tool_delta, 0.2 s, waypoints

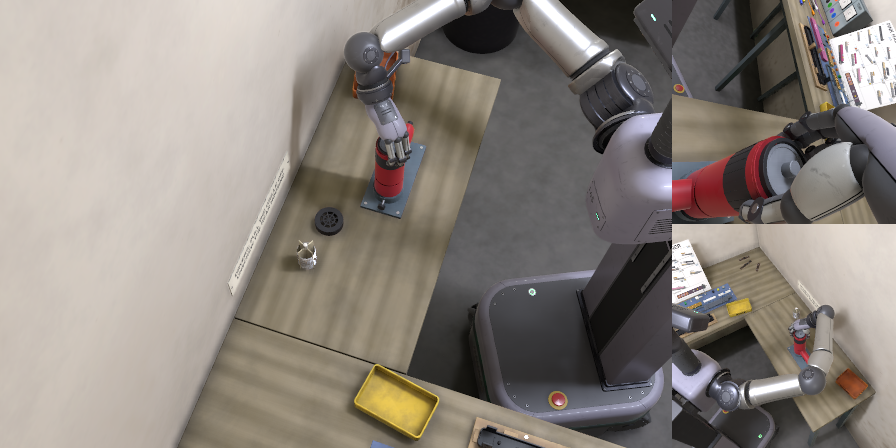R 74 1309 860, 0 100 0, 45 0 -89, 55, tips 12 5 105, 18 72 106, 3 74 106, -11 68 102. Camera 1480, -2 88 47, 100 3 0

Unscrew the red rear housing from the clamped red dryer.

R500502501500500555507t501496500i500505500m500504500r500507500
